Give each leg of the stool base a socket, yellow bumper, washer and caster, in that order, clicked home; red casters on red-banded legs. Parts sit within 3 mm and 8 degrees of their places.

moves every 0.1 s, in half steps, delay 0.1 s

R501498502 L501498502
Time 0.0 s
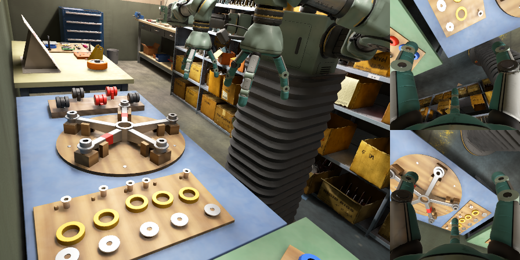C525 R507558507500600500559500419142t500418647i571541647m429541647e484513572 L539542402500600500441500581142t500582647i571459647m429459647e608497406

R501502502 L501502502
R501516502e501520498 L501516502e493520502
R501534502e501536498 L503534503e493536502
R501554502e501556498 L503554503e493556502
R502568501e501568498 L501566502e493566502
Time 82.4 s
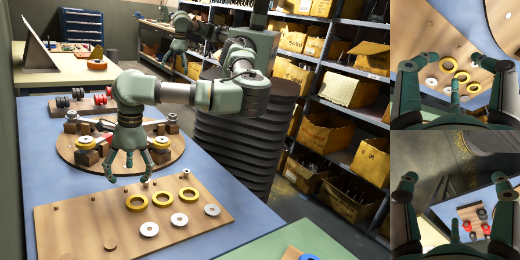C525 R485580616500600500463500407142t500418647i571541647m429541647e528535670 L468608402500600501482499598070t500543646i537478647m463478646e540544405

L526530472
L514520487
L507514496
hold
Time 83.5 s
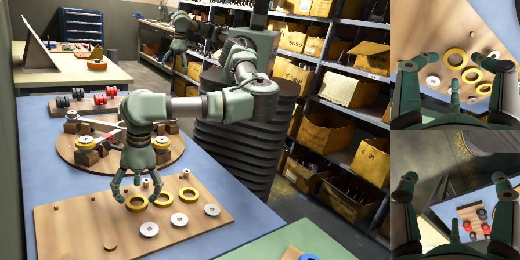C525 R485580616500600500463500407142t500418647i571541647m429541647e528535670 L476616394500600500483500599070t500543646i537478647m463478646e545547405

L504518501
L504530501
L504532501t500496500i496503499m503502500e495520503
L504528501t500495500m504503500
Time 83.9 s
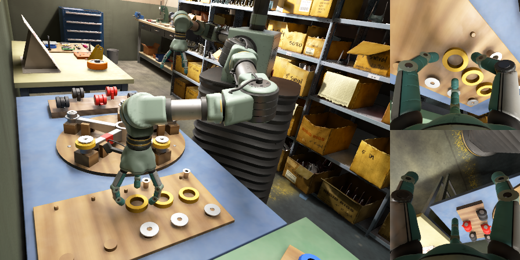C525 R485580616500600500463500407142t500418647i571541647m429541647e528535670 L476618394500600500483500598070t500543646i537478647m463478646e544547405

L504522501t500495500i496503500
L502512501t500495500i496502500m504502500
Lt500495500i496502500m504502500
Lt500495500i496502500m504502500
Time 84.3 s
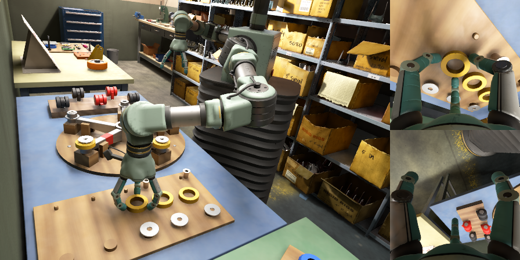C525 R485580616500600500463500407142t500418647i571541647m429541647e528534670 L476623394500600500483500599061t500538647i534481647m466481647e544550405

Lt500501500i496502500m501500500
Lt500493498i491505497m509505497
L504494501t500485495i482511493m518511493
L501478502t500479493i476514489m526515489
L498458508
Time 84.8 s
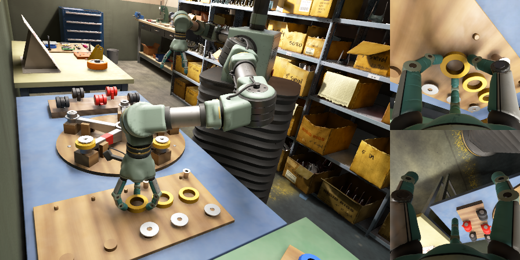C525 R485580616500600500463500407142t500418647i571541647m429541647e528535670 L476623394500600500483500599054t500535646i530483646m469482646e544550405

L485432525
L467416545m524514490e472474496
L446414568
L431422585
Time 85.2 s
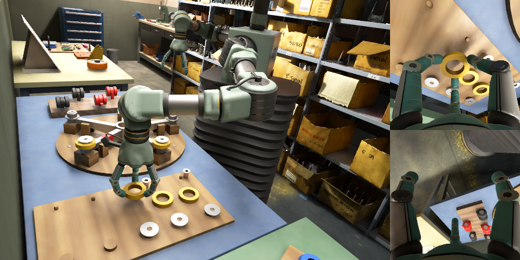C525 R485580616500600500463500407142t500418647i571541647m429541647e528534670 L474615397500600500483500598053t500534646i530483646m469482646e543546405

L422436594
L418446602e407484507
L417454604
L416460607
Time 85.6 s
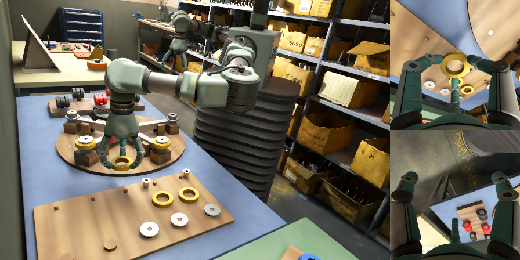C525 R485580616500600500463500407142t500418647i571541647m429541647e528534670 L461604411500600500483500598053t500534646i530483646m469482646e532542405

L414466607
L414470609
L412474608
L412476608
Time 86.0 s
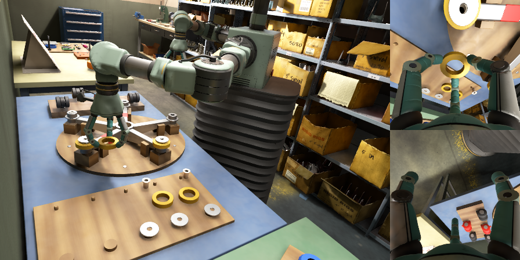C525 R485580616500600500463500407142t500418647i571541647m429541647e528534670 L447599428500600499483501598053t500534646i530483646m469482646e515539408

L414478609
L414482609
L414484609
L412488608e389474579
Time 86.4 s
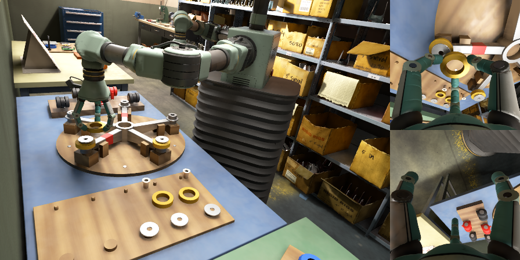C525 R485580616500600500463500407142t500418647i571541647m429541647e528534670 L432595446500600500483500598053t500534646i530483646m469482646e496535416

L411490610
L412492608
L412494608
L414498609
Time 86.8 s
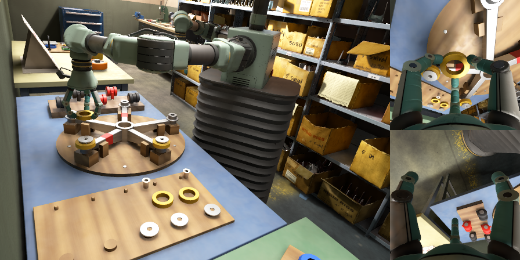C525 R485580616500600500463500407142t500418647i571541647m429541647e528534670 L415594465501600500483501598053t500534646i530483646m469482646e479531429

L414502609
L417508605
L429516592
L444522574
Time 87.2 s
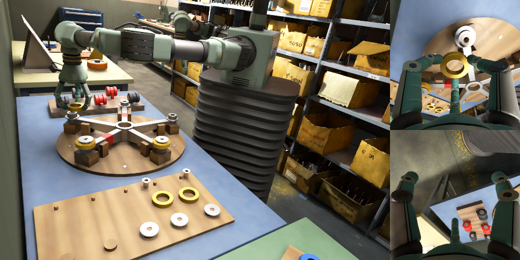C525 R485580616500600500463500407142t500418647i571541647m429541647e528534670 L403595481501600500483500598053t500534646i530483646m469482646e464530447

L466524547
L485522523
L496514507
hold
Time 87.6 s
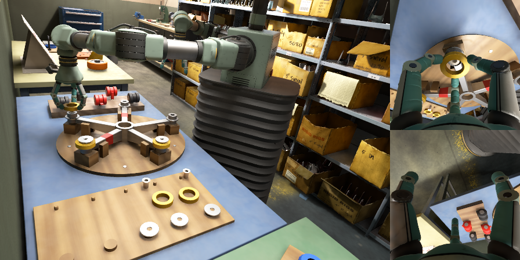C525 R485580616500600500463500407142t500418647i571541647m429541647e528534670 L395599490500600500483501599053t500534646i530483646m469482646e458533458

hold
hold
hold
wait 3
L504498499
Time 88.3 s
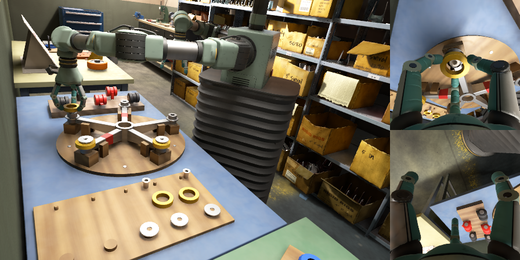C525 R485580616500600500463500407142t500418647i571541647m429541647e528534670 L395600490500600500483500599053t500534646i530483646m469482646e458533459

L504502499501500502500
L504506499503500503500
L504510499
L504510501
L504512501i476513490m523515490
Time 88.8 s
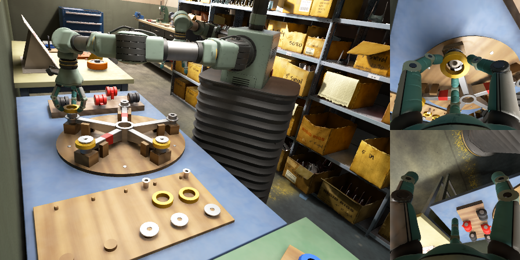C525 R485580616500600500463500407142t500418647i571541647m429541647e528534670 L395602490499600501483499598053t500534646i530483646m469482646e458534457

L504512501
L504512501
L504512501
L504510501
